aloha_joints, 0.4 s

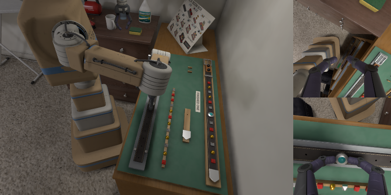R joints 87 42 -108 111 -72 -10 94, 336 -284 30, 0 0 -100, 45 90 0, 26, tips 0 -22 129, 0 20 130. L joints 128 35 -114 130 -69 22 3, 308 236 213, 0 0 -100, 100 1 0, 25, tips 0 21 146, 0 -20 147. Torso joints 513. Base. Camera 102 -813 757, 23 61 -76, 95 -31 4
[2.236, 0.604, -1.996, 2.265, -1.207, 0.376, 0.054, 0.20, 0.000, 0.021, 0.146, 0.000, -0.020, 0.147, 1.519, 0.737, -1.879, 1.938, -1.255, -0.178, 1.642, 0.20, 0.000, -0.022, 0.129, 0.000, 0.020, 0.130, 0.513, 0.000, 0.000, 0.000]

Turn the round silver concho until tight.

[2.234, 0.604, -1.997, 2.265, -1.206, 0.374, 0.054, 0.20, 0.000, 0.021, 0.146, 0.000, -0.020, 0.147, 1.497, 0.740, -1.854, 1.926, -1.270, -0.182, 2.465, 0.09, 0.000, -0.015, 0.126, 0.000, 0.008, 0.125, 0.514, 0.000, 0.000, 0.000]
